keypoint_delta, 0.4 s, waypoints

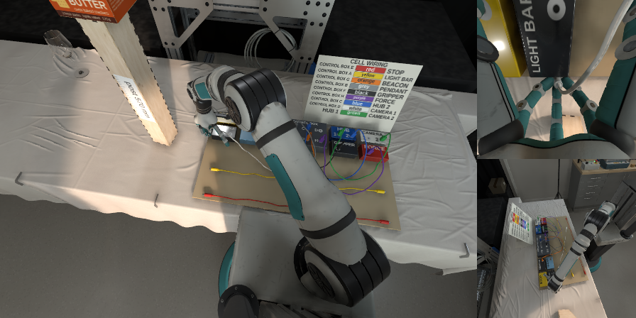R -129 816 578, 4 100 0, -89 3 -45, 84, tips 0 -118 127, 112 -37 129, 11 9 147, -9 14 147, -9 -7 145. Base. Camera 869, 0 88 47, 100 0 0

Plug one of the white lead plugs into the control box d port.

R527387501493500483512501512t500500500m491493494r499500500l508506495 B500500500
